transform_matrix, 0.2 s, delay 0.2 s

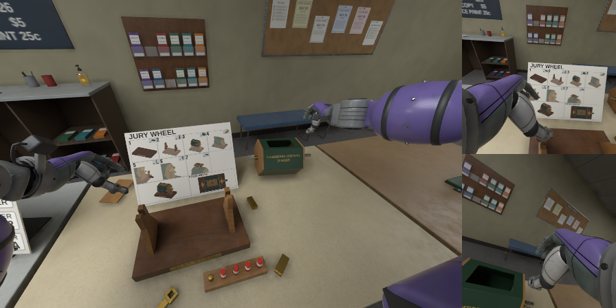R 646 -463 1089, 52 -8 -85, 78 -37 50, 50, tips 15 14 124, 23 79 126, 6 79 125, -10 40 66. L 511 171 1073, 19 -55 -81, -95 -31 -1, 47, tips 15 -4 124, 15 -89 125, 6 -43 74, -10 -40 66. Base. Head -15 35. Camera 165 -22 1348, 79 -21 -57, -25 -97 0
right matrix: 0.355 0.780 0.516 0.646 0.926 -0.370 -0.077 -0.463 0.130 0.505 -0.853 1.089; gripper: 0.050; thumb: 0.015 0.014 0.124; index: 0.023 0.079 0.126; middle: 0.006 0.079 0.125; ring: -0.010 0.040 0.066
left matrix: 0.242 -0.951 0.193 0.511 -0.772 -0.309 -0.555 0.171 0.587 -0.015 -0.809 1.073; gripper: 0.047; thumb: 0.015 -0.004 0.124; index: 0.015 -0.089 0.125; middle: 0.006 -0.043 0.074; ring: -0.010 -0.040 0.066
base: 0.000 0.000 0.000
head: -0.255 0.612

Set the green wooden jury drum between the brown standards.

right matrix: 0.208 0.842 0.498 0.736 0.978 -0.196 -0.077 -0.424 0.032 0.503 -0.864 1.022
left matrix: 0.241 -0.951 0.193 0.511 -0.772 -0.308 -0.556 0.171 0.588 -0.015 -0.808 1.073; middle: 0.006 -0.044 0.074
